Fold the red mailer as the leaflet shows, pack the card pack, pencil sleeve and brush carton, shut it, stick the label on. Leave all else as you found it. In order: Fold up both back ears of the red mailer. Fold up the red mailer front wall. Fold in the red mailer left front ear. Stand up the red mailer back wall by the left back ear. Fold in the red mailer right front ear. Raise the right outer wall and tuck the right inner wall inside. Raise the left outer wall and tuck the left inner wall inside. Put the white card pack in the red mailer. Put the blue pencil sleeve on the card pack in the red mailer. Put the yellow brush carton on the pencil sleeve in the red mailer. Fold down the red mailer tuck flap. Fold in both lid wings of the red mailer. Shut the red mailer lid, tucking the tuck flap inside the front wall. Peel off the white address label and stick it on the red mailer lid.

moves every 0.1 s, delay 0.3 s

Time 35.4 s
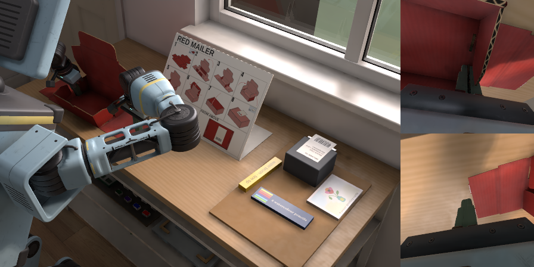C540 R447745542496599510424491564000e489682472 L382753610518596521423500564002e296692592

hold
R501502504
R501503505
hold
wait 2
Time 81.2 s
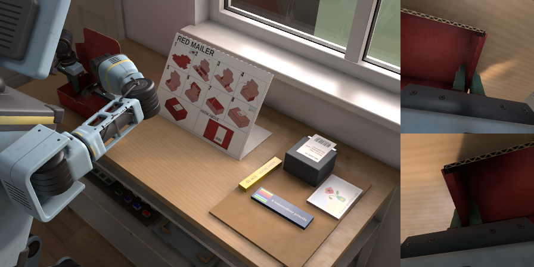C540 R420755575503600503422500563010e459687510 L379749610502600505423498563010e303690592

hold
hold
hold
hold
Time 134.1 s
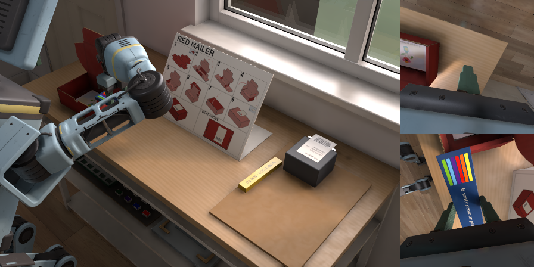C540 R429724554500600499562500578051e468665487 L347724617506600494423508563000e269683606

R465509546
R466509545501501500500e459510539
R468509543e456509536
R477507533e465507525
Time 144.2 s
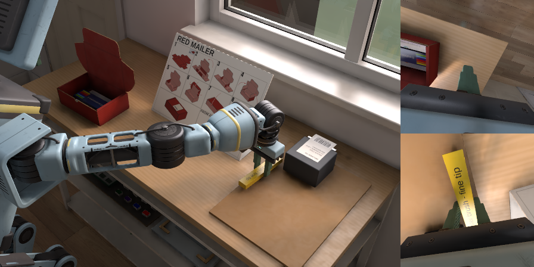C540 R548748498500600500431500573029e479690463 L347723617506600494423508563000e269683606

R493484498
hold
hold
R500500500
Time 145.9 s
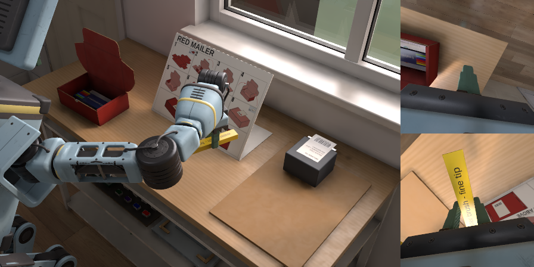C540 R506726507501600500456500590029e478679435 L347724617506600494423508563000e269683606

R449499534500514500500e501488529
R449499534500514501500
R451499534500514501500
R451500534501514500500
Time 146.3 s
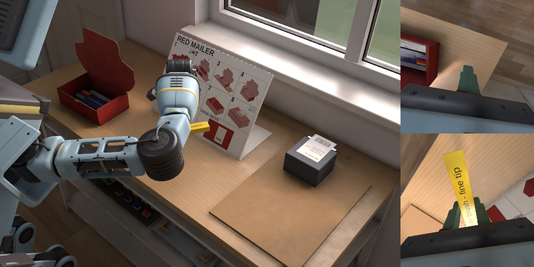C540 R483725519501600500476500597029e478677442 L347723617506600494423508563000e269683606

R451500533501514500500e494488541
R450499533500514501500e491487543
R450499534500514501500e488487544
R451500534501514500500
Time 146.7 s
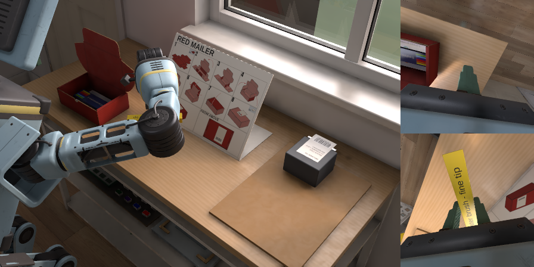C540 R461725533501600500496500600029e478672458 L347723617506600494423508563000e269683606

R451499534501514500500
R451500534500514500500
R453502537500514500500e473494548
R457505541501514500500e470496546
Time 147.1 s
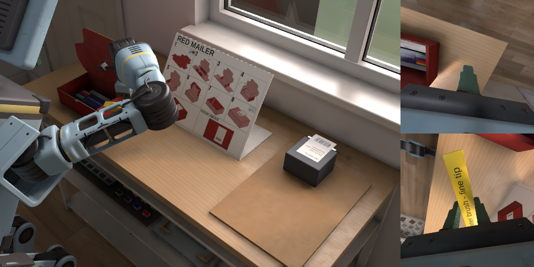C540 R440724547500600500517500599029e472667477 L347723617506600494423508563000e269683606

R462507544501514500500e467500545
R463509545501514500500e463504545
R464510546501514500500e460506542
R464510547501513500500e456509540
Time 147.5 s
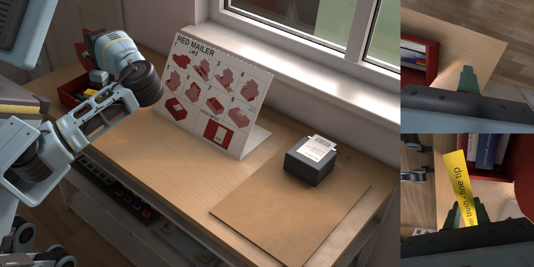C540 R420725563500600500537500593029e461665498 L347724617506600494423508563000e269683606

R469515542501512500500e459514534
R479528532501509500500e469521526
R491537521501506500500e481522517
R500537511
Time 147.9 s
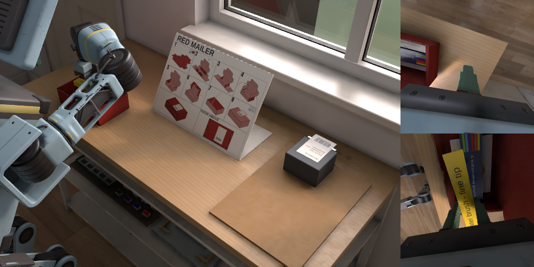C540 R404729582500600500556500583029e443667517 L347723617506600494423508563000e269683606

R504530504
R504520501
R502511500500500500513
hold
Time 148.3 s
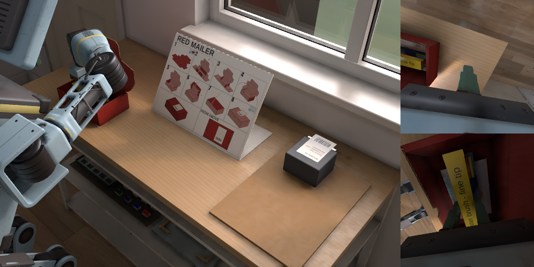C540 R397743592500600500564500577029e433676525 L347723617506600494423508563000e269683606

hold
hold
hold
hold
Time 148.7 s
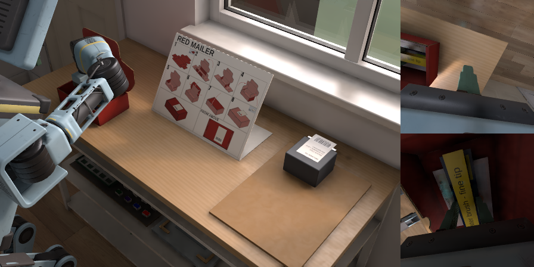C540 R398749592500600500564500577042e434679525 L347723617506600494423508563000e269683606

R500487500 L509491499
R501473498 L520481498501500501500
R507461487501498500500 L533469496
R513458475501494501493e526472478 L541462495501500502500
R513465466501485502500e531475473 L545458494502500502500
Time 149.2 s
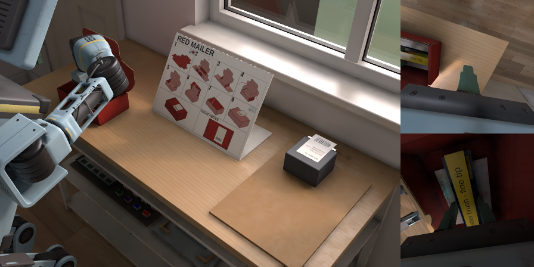C540 R398745593500600500564500577042e434678525 L349721617506600495423508563000e270682606

R510477462502476502494e534484469 L546457494502500502500e553470498
R512486466503471502500e534494469 L545458495502500502500e550463491
R516488472504470503494e531499470 L545458495e551465487
R524488479504470503500 L546458495502501501500e554469482
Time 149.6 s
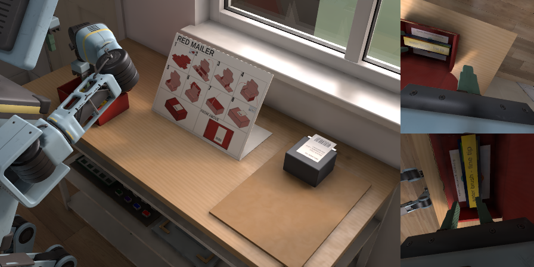C540 R403729579498600503546498589029e447667514 L369702614502600497423504563000e294671609

R529487484504471502494 L546462496502501502500
R531488487504472501500 L546475500
R531489489504473501494 L547490504
R531489494505473501500 L539500507
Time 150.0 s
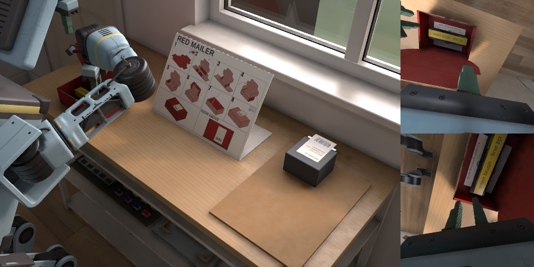C540 R411724570492599507509493599017e457667504 L386687613500600499423501564000e311660604

R534489499506472500497 L527503506
R536490505507471500500e510506485 L514504504
R535491509507471500494e506506492 L505502503
R536491514507471499500e503507497
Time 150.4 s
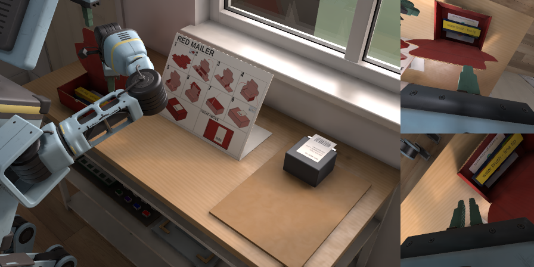C540 R425718567487599511469485594006e466670493 L404682614499600499423500564000e335656593

R535492519507473499500e499507504
R526493522506481500500e494502513
R514496521503491500500
R505497514501497499500
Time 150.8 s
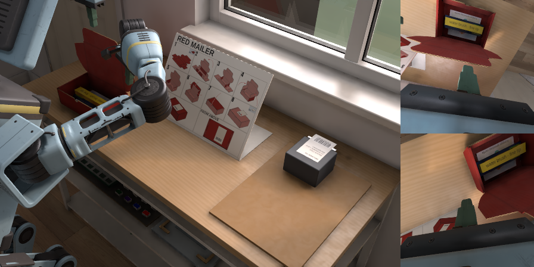C540 R441714572482597515434476571000e469673489 L407683615499600500423500564000e340656590

hold
hold
hold
hold
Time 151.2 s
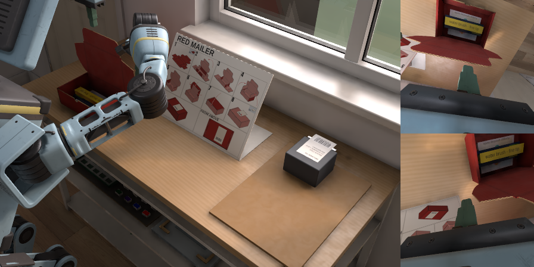C540 R446713579480597516425474561000e466673494 L407683615500600500423500564000e340656590

L499505498
L497510496
L496512496
L495511495500499500500
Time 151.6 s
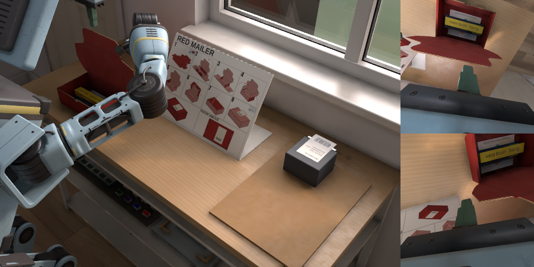C540 R446713579480597517425474561000e466673494 L407683615500600500423500564000e340656590

L490509487e481500512
L485507480
L482511477
L482515477
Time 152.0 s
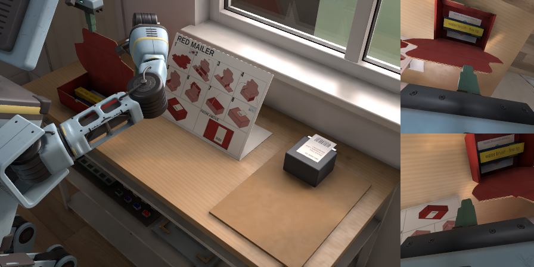C540 R446713579480597517425474561000e466673494 L405687612500600500423500563000e335658594

L484522479
L486528482
L491534488
L496534494e489513508
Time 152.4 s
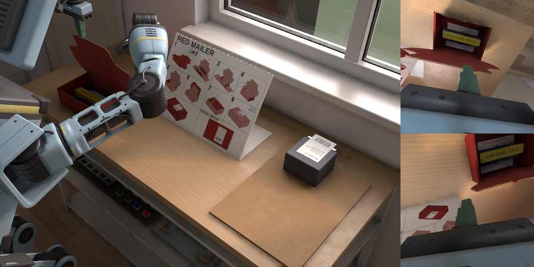C540 R446713579480597517425474561000e466673494 L396689602500600501423500563000e324658599

R501500501 L500529499
L503524503
L507521508
L511519513
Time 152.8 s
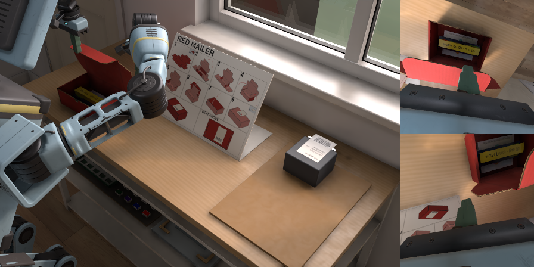C540 R446713579480597517425474561000e466673494 L393701598499600500423500563000e318663603

L513516515
L512513514
R500500500 L508508509
L502504503
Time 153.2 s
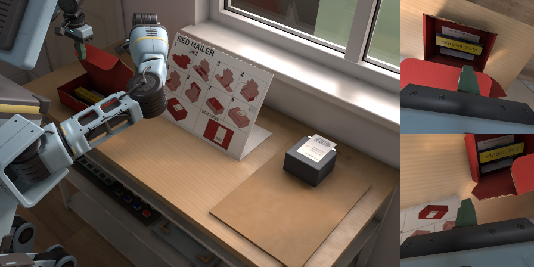C540 R446713579480597517425474561000e466673494 L396708601499600499423500563000e319667604

L494497493
L486491486
L474486487499500499500e473491505
L464486494498500497500
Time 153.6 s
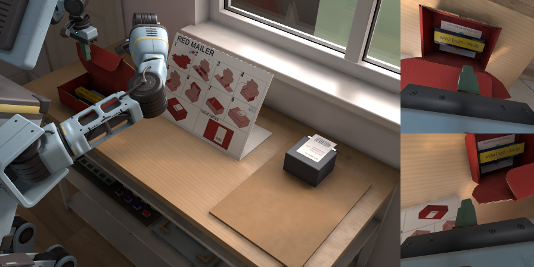C540 R446713579480597517425474561000e466673494 L398711604499600500423500563000e322669604

L459491512497500496500
L459499530495500495500
L459503539494500495500
L462504540495500494500e457512503
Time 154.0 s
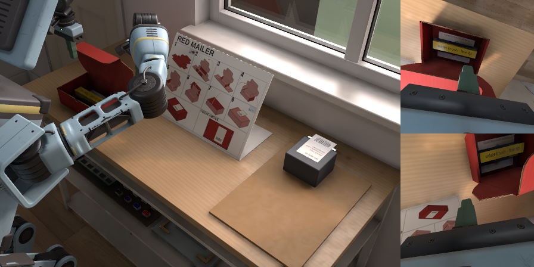C540 R446713579480597517425474561000e466673494 L386705600502600498423503563000e311667606

L475505542496500494500
L490508545496500495500
L509511545496500495500
L522512542496500496500
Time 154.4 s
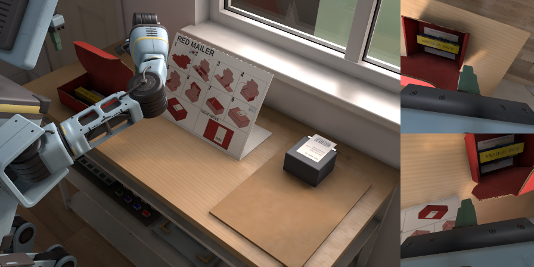C540 R446713579480597517425474561000e466673494 L369706618512599490424516563000e289673609

L522510531497500497500
L515506519499500498500
L507502509
hold
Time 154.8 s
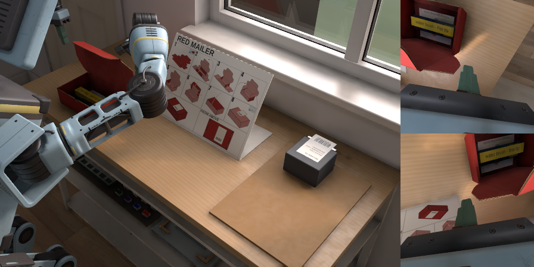C540 R446713579480597517425474561000e466673494 L375711635518597483425525561000e298677610

hold
hold
R496501505 L505501495
R492502509 L510502489e502498499
R490501508 L510502488e502496499
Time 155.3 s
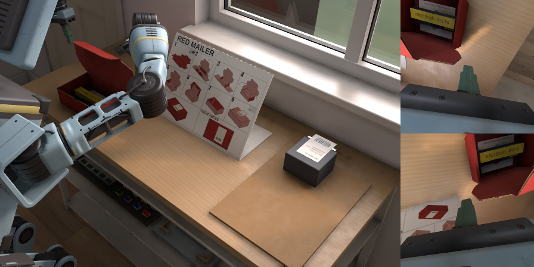C540 R446713579480597517425474561000e466673494 L376711638519597484425525561000e300677610

R489501504 L506500489e501498500
R487501499 L502501487
R482502497 L501501482499501499500
R475503495 L500503475
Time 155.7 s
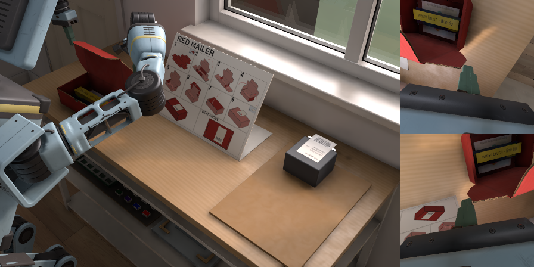C540 R444713582480597517425474561000e464673497 L379712634519597484425525561000e301677610

R470505493 L500504469
R469507493 L499506468
R470507496 L501506470
R472506501 L506505474
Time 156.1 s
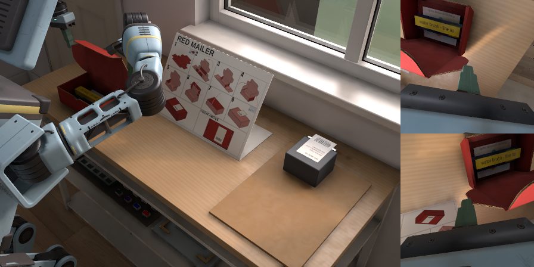C540 R438713579481597516425475561000e465673496 L378712628519597484425524562000e298677610

R476504505 L509504478e503499500
R482503508 L511503484e505497499
R489501507500500500500 L510501491
R507498500499502500500e500497499 L499498506499498500500
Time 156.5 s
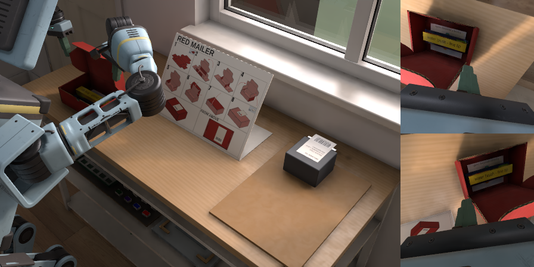C540 R425715577480597517425474561000e464673497 L378714616519597484425525562000e294679610

R524492493499504501500e508495487 L489492522499496500500
R537492492499505501500e511498483 L485492534499496501500
R540494497500504501500e508499488 L489494538499496501500
R535496509 L503496536
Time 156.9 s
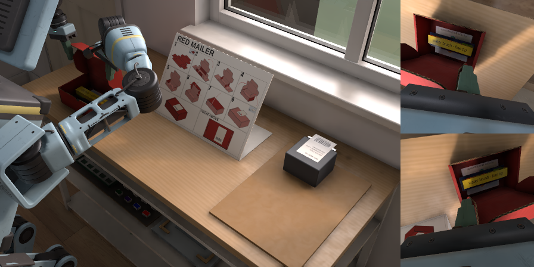C540 R423715579481597516426475563000e463672498 L380714614519597483424525560000e295677610

R525497518 L514498529
R513499515 L512499516
L505500505
R500499500500500500500
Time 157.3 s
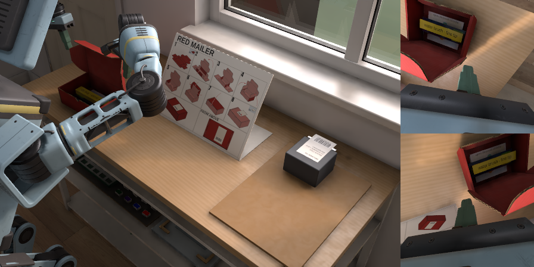C540 R437713579480597517430474566000e465672495 L378711627519597483421526556000e297676610

L500500500
hold
hold
hold
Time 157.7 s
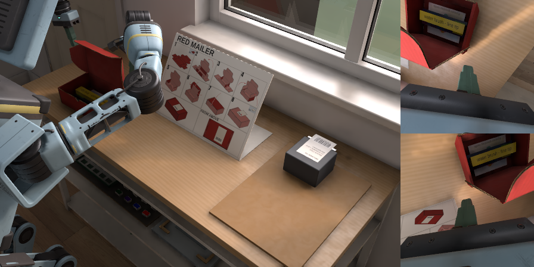C540 R441712582480597517430474566000e463673498 L381711631519597483421526556000e302676610

R487500512499501498500 L514499490501499502500
R475500523497502497500 L527500480503498503500
R473500521497501496500 L526500478503500503500
R479500512497499496500 L514500482503501503500
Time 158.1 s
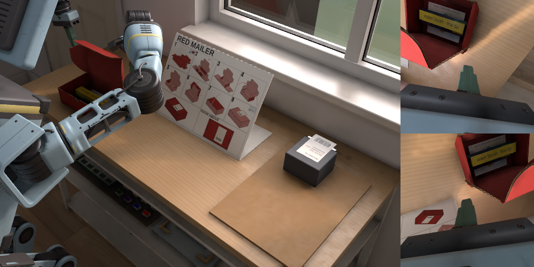C540 R441712583480597516430474566000e463673498 L381711632519597483421525556000e302676610

R483501501499499497500 L505501483503501502500
R486503494501499497500 L497502485504501501500
R484506488502499495500e506494491 L493505482505502499500e481497502
R481510485503498493500 L490509478507502497500
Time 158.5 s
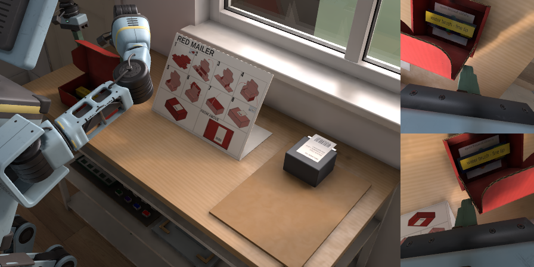C540 R431712590485598512429481568000e454671508 L389711624514598488420519557000e309675608

R478516483505498494500 L488515475507502496500
R477522483507499495500 L487521474506501494500
R479528485508499495500 L489527476505501494500
R481532488507499495500 L491532478505501494500
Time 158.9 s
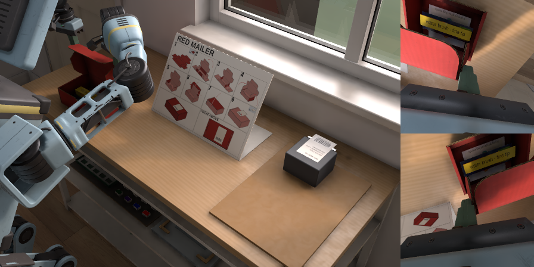C540 R426714583497599516427487567000e458668503 L384713618516599500420513559000e299674609

R484531492506500496500 L494531483505501494500
R486527494506500496500e501503500 L496527486505501495500
R489521496505500497500 L498521488504501496500
R492516498504499498500 L501515491502501497500
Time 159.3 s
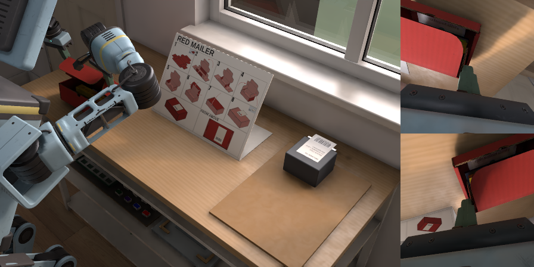C540 R420722576505597526426486566000e462669499 L378720610523597510421513560000e289678610

hold
R496501502499499501500 L504501497498501500500
R501495501498499503500 L502494500497502501500
R506491499497499504500 L498490505496502502500
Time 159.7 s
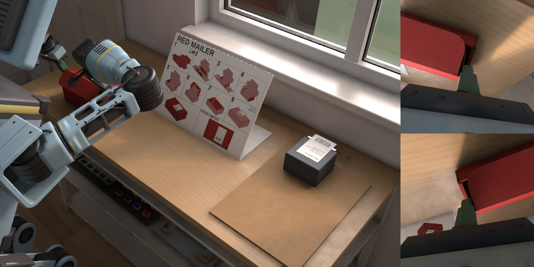C540 R417731573511594533425486565000e463671498 L376729607529594517421514560000e283682610

R514492492 L490491512
R520495486499498502510 L483491518498502501510
R522496485499488502507 L486475520498511502508e489491496
R521497487499476502509 L493457519498522503516e501484498
